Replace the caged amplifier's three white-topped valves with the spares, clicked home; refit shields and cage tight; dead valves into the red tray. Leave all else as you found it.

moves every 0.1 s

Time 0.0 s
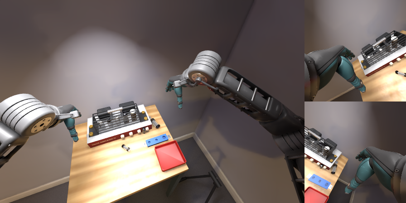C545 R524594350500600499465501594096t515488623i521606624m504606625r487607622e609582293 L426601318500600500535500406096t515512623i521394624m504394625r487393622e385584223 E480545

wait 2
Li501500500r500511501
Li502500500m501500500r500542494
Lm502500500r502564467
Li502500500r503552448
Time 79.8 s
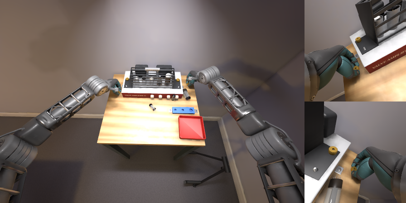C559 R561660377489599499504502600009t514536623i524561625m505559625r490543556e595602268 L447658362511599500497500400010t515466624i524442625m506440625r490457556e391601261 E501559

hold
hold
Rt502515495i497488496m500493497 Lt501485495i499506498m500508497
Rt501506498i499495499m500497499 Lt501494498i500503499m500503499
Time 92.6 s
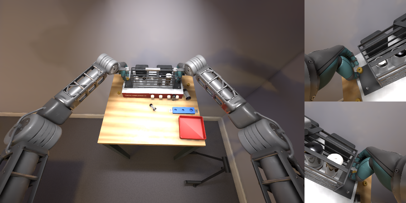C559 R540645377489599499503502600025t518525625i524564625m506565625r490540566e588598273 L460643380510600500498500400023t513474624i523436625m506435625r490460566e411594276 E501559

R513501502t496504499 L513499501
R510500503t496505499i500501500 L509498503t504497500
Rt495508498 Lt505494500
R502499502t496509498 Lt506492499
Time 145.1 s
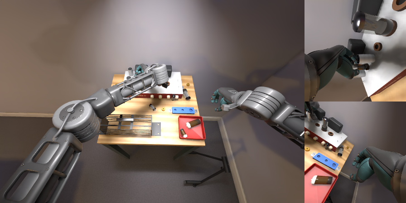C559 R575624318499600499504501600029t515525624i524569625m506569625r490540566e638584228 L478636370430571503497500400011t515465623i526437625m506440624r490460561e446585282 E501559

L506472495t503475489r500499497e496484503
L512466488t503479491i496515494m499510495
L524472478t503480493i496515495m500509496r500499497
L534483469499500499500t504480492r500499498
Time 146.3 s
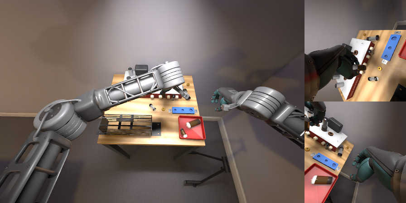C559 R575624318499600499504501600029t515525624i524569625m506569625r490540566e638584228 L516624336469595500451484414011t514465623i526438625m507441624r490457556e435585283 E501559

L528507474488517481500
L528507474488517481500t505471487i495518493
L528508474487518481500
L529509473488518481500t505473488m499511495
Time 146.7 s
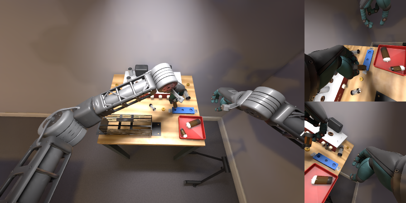C559 R575624318499600499504501600029t515525624i524569625m506569625r490540566e638584228 L528627325495599487427487433011t514465623i524437625m507441624r490457556e431594280 E501559

L532511471488517481500e502523492
L534513470488517481500t505477491i497516494m499509496
L535515469490514484500t505476490m499510495
L537517467492511488500t505474489i497517493
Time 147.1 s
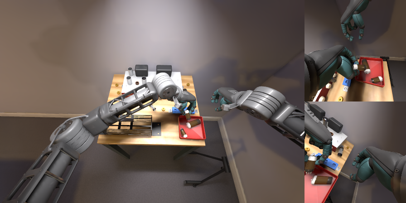C559 R575624318499600499504501600029t515525624i524569625m506569625r490540566e638584228 L544632311514595471412498452011t515465623i524437625m506441624r490457556e434604277 E501559

L537520467495506494500t504481493i497514495m500507497
L535523469t504483493i497513495m500506497
L526524477500500499500t504482493i497514495m500507497
L515522486t504481493
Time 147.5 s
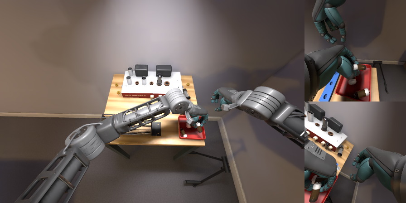C559 R575624318499600499504501600029t515525624i524569625m506569625r490540566e637584228 L557641300517593468410501455012t515466623i523437625m506441624r490457556e443610273 E501559

L505515494t504478491i498516494m500508496
L502505499t504476490i498517494m500509496
hold
Lm499509496
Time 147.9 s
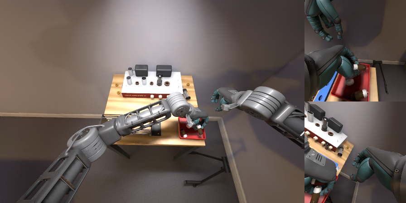C559 R575624318499600499504501600029t515525624i524569625m506569625r490540566e638584228 L558644299517593468411501455011t515466623i525437625m507441624r490457556e444612272 E501559

hold
hold
L499505501496501497500t504477491
L499512501491502495500
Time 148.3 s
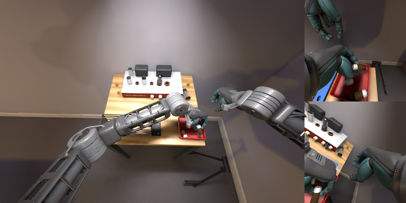C559 R575624318499600499504501600029t515525624i524569625m506569625r490540566e638584228 L557645299519591464410501456011t515466623i525437625m506441624r490457556e444613271 E501559

L498519501491502495500
L499520501493501496500
L500519501t504478491i496516494m500508496
L500514500
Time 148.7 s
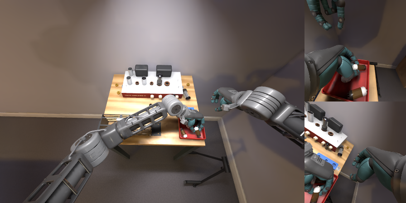C559 R575624318499600499504501600029t515525624i524569625m506569625r490540566e638584228 L557653299522587456410502457012t515466623i524437625m506441624r490457556e445617268 E501559

L500507500
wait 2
L500500500
Ri500501500 Lt503482494i498513496m500506498
Rt501504500i500499500m500498500r500500499 Lt501494498i499504499m500502499
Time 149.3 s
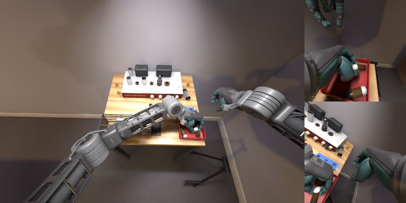C559 R575624318499600499504501600029t515525624i524569625m506569625r490540566e638584228 L557654299522587457410502457012t515466623i523437625m506441624r490457556e445618268 E501559

Rt501500500i500501500m501500500r500500501 Lt500501500i500499500m500499500
Rt501505499i500498499m500498499r500500499 Lt500503500i500497500m500497500
Rt500498500i500500501m500501500r500500501 Lt500505500i500495500m500495500
Lt500507501i500494500m500492501r500502504
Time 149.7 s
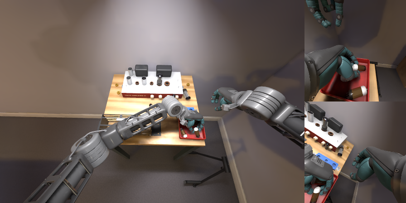C559 R575624318499600499504501600026t516527624i524568625m506568625r490540566e638584228 L557654299522587457410502457020t515470623i523432625m506437624r490457556e445618268 E501559

Ri500500501m500501501 Li500497500r500501505
Li501500500r500501505
R498501502500498499500 L500498500i500501500r500501506
R489504508501491499500 L500485500i500501500r500501505
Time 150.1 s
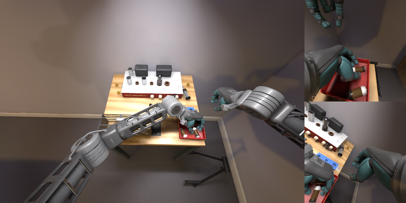C559 R574624318500600499502501600028t515525624i524568626m506569626r490540567e637584228 L557653299522587456410502457028t514475624i524431625m506432625r490459563e445618268 E501559

R478507515502484498500 L497470502r500501504e494488509
R471508520502477497500 L485461507500494500500
R468507522503472496500 L472462512500488500500
R468507521503470496500 L460469515500485500500
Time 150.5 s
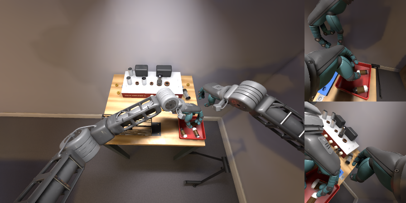C559 R562627327504600503467499594028t515525624i524568626m506569626r490540567e633589237 L550638302527587460415502447028t514475624i524431625m506431625r490460565e437614271 E501559

R470506519503470496500 L453476516500486500500
R473506518503470496500 L450483519500486500500
R474506517504470497500 L449488520499487500500
R475506517504471497500 L448493520499487500500
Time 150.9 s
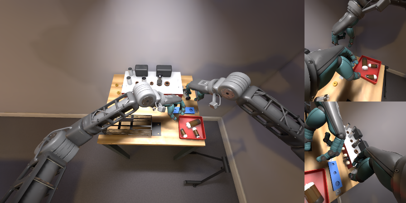C559 R550630335506599510430497571028t515525624i524568626m506569626r490540567e626593246 L529631311535587466428502431028t514475624i524431625m506431625r490460566e419613269 E501559

R476506516503471496500 L448496520500487500500e459495487
R477506516503470496500 L447500521500487500500
R478508515503470496500 L447503521500487500500
R480509514504470496500 L448507520500488500500
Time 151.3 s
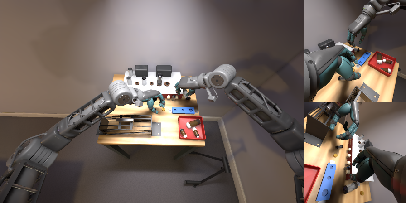C559 R540633341506598517406500535028t515525624i524568626m506569626r490540567e617595256 L506632320541587473442502418028t514475624i524431625m506431625r490460566e402612262 E501559

R481510513504470496500 L449510520500488500500
R484514512503470496500 L450515520500487500500
R486516510503471496500 L451519519499487501500
R491519506503477496500 L453523518500486500500
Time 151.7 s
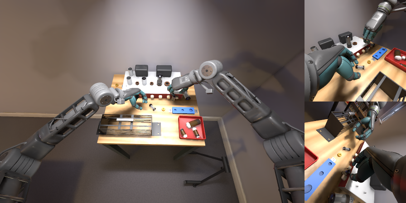C559 R534638346502597522400503498028t515525624i524568626m506569626r490540567e605597264 L488637327545587480456502410028t514475624i524431625m506431625r490460566e390611254 E501559

R496520503502485497500 L457527517500486500500
R499514501501492499500e495501503 L468528512500488500500
R500506500 L480525507500490500500e492502490
L491515504m501500500
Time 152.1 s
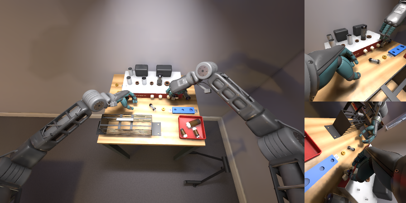C559 R533644347501597524402505483028t515525624i524568626m506569626r490540567e601597266 L473649333548587488474502403028t514475624i524431625m506431625r490460566e384612247 E501559

hold
L499501500
hold
hold
hold
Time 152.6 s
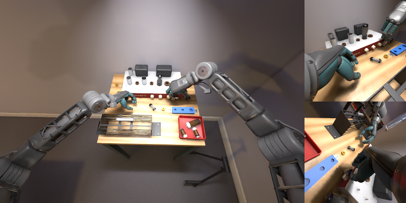C559 R533644347501597524402505483028t515525624i524568626m506569626r490540567e602597266 L473649333548587489474502403028t514475624i524431625m507432625r490460566e384612246 E501559

R500508501
R500516502501500500500
R499518501
R499513500
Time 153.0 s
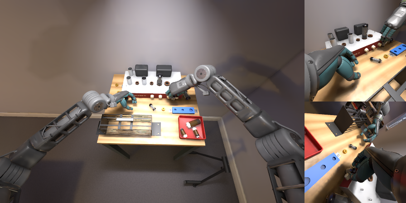C559 R533649347501597525402505483028t515525624i524568626m506569626r490540567e601600266 L473649333548587489474502403028t514475624i524431625m507432625r490460566e384612246 E501559

R500506500
R500502500
hold
hold
R500501500t500504501i500493500m500495500
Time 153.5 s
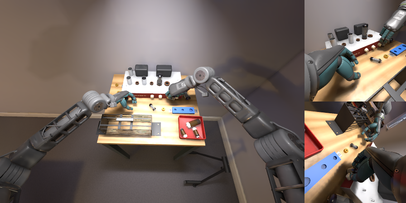C559 R533650347501597525402505483028t515525624i524568626m506569626r490540567e600600266 L473649333548587489474502403028t514475624i524431625m507432625r490460566e384612246 E501559

hold
R500501500t500505500i500493499m500494499
Rt500506500m500495500
Rt500506498i500497499m500498499r500500499
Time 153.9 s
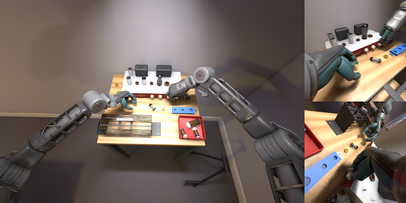C559 R533651347501597525402505483017t515529625i524560625m506562625r490540567e600600266 L473649333548587489474502403028t514475624i524431625m507432625r490460566e384612246 E501559

Rt500510497i499496499m500497499r500500497
Rt501514495i499493498m500495497
Rt501513496r500500497
Rr500500497
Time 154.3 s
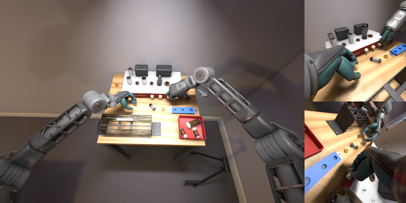C559 R533651347501597525402505483014t515532624i524559625m506562625r490540563e600600266 L473649333548587489474502403028t514475624i524431625m507432625r490460566e384612246 E501559

Rt501511497r500500497
Rr500500497
Rr500500497
R500499500
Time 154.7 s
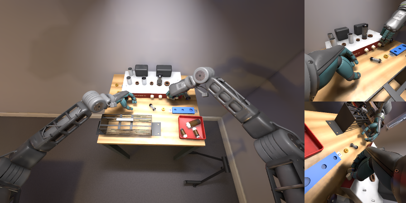C559 R533651347501597525402505483014t515532624i524559625m506562625r490540559e600600266 L473649333548587489474502403028t514475624i524431625m507432625r490460566e384612246 E501559

R500491499r500501497
R500479498500501500500
R499465496500505500500
R496457492501509501500r500501499
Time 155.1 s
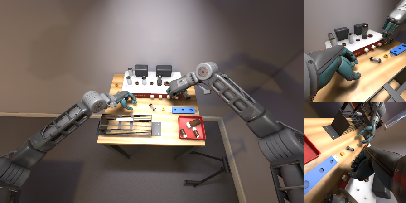C559 R532640346502597525401505488014t515532624i524559625m506562625r490541557e602598266 L473649333548587489474502403028t514475624i524431625m507432625r490460566e384612246 E501559

R488462486502517502500
R480472483503525503500e518491491 L500500500
R475480485503528503500r500501499
R473484491503529503500
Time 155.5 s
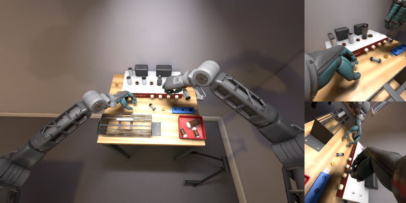C559 R526629340508596528402503518014t515532624i524559625m506562625r490542556e609594263 L473649333548587489474502403028t514475624i524431625m507432625r490460566e384612246 E501559

R471488499503529503500
R469490507504529504500
R470493516504529504500 L500500500
R471496524504529503500
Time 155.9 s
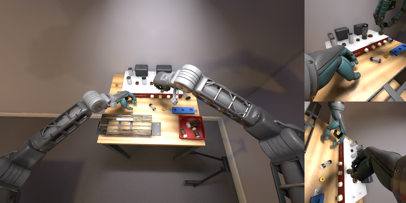C559 R514625343515595528418497557014t515532624i524559625m506562625r490543555e601595268 L473649333548587489474502403028t514475624i524431625m507432625r490460566e384612246 E501559

R472499532504529503500
R472502538504529503500t502510497i499493498
R475507543504530503500
R479512544503528503500
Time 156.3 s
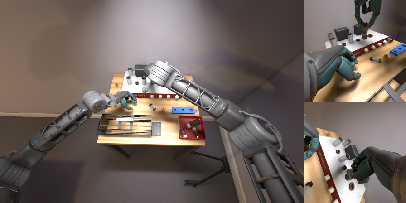C559 R501627360524594524453490588014t516532624i524559625m506561624r490543555e580595276 L473649333548587489474502403028t514475624i524431625m507432625r490460566e384612246 E501559

R486518532503522502500
R493521518502515501500
R499516507501508500500
R501507503
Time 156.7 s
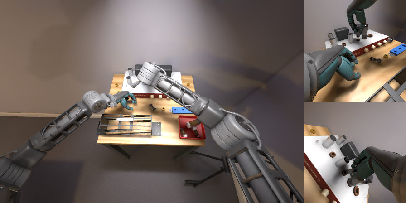C559 R498633367527594521471487595014t516532624i524559625m506561624r490543555e565596278 L473649333548587489474502403028t514475624i524431625m507432625r490460566e384612246 E501559

hold
hold
hold
R501503500499499503500
R501505501497499505500
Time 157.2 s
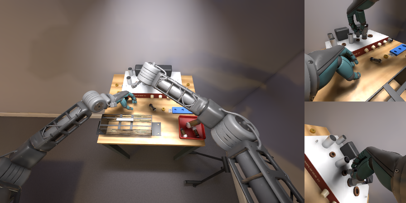C559 R499633367526594521471487595014t516532624i524559625m506561624r490543555e566597278 L473649333548587489474502403028t514475624i524431625m507432625r490460566e384612246 E501559

R501506501497500504500
R499505500e501498500
R499504498
R500501497
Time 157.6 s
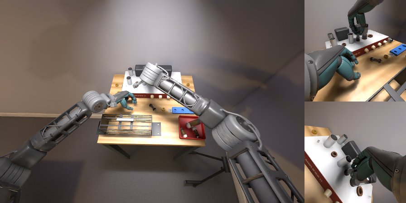C559 R499636367522596518471489595014t516532624i524559625m506561624r490543555e566597277 L473649333548587489474502403028t514475624i524431625m507432625r490460566e384612246 E501559

R500501497498500500500
R500500499495500500500
R500499503492500500500
R500500507490500500500
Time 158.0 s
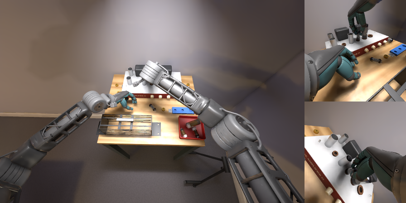C559 R499636367522597512471495596014t516531624i524559625m506561624r490543555e564596278 L473649333548587489474502403028t514475624i524431625m507432625r490460566e384612246 E501559

R501501509488500500500
R500500508489500500500t501510498i498492497m500496499
R500500505493500501500
R500501502
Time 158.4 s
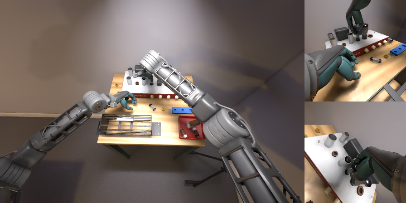C559 R499637369521598498471508595014t516531624i524558625m506561625r490543555e556591279 L473649333548587489474502403028t514475624i524431625m507432625r490460566e384612246 E501559

R501502500500500500500
hold
hold
Rt501508498i499495498m500497499
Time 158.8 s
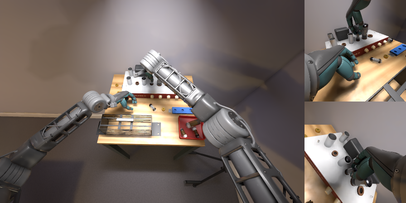C559 R499637369521598498471508595014t516531624i524558625m506561625r490543555e556591279 L473649333548587489474502403028t514475624i524431625m507432625r490460566e384612246 E501559

Rt500503499i500498499m500499499
Rt500499500i500501500m500501500
Rt500497500i500503500m500503500
Rt500495500i500505500m500505500
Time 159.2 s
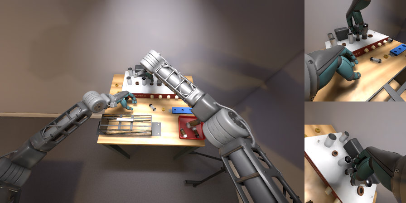C559 R499637369521598498471508595017t515529624i524560625m506562625r490543555e556591279 L473649333548587489474502403028t514475624i524431625m507432625r490460566e384612246 E501559

Rt500494500i500509500m500507500r500498505
Rt500497500i500507501m500504501r500497506
Rr500497507
Ri500501500r500499506
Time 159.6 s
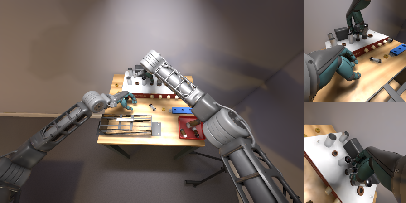C559 R499637369521598498471508595029t515525624i524568626m506568626r490539562e556591279 L473649333548587489474502403028t514475624i524431625m507432625r490460566e384612246 E501559

hold
Rr500501503
R501501500500500504500
R502502499501500508500
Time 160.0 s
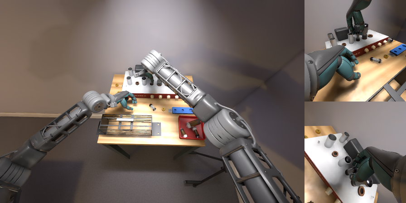C559 R499637369517598498471507595028t515525624i524568625m506568626r490540566e557592279 L473649333548587489474502403028t514475624i524431625m507432625r490460566e384612246 E501559

R504502499501500510500
R504502499501499510500
R503502500500499510500
R502502500500500509500
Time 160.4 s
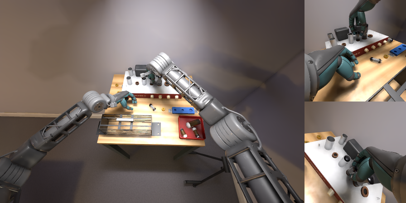C559 R500638369503600499469502595028t515525624i524568625m506568626r490540566e564596278 L473649333548587489474502403028t514475624i524431625m507432625r490460566e384612246 E501559

R501501500
R501501500500500502500
hold
hold
